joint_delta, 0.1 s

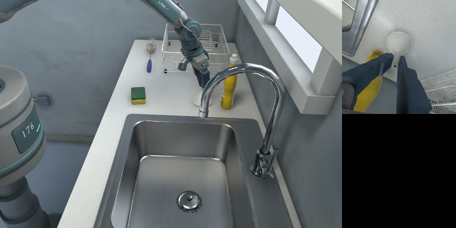R joints -26 63 69 0 28 0, 726 335 997, 31 15 -94, -43 90 0, 15. Torso joints 377. Camera 632 -647 1554, -3 81 -59, 100 5 2

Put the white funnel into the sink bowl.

R500501499500500500494
